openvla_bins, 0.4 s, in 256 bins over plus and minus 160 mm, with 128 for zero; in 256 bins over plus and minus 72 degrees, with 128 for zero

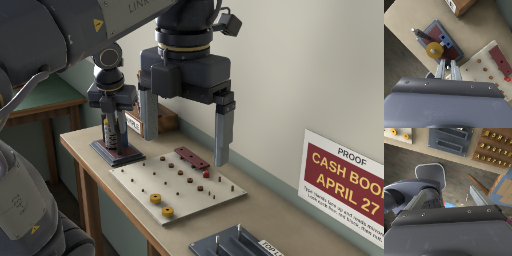R -10 19 616, -1 91 40, 78 25 -56, 110. L -190 -2 1193, 4 78 62, 98 9 -18, 13. Camera 567, 0 -91 -41

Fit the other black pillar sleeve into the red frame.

128 128 128 128 128 128 255 128 128 128 128 128 128 72
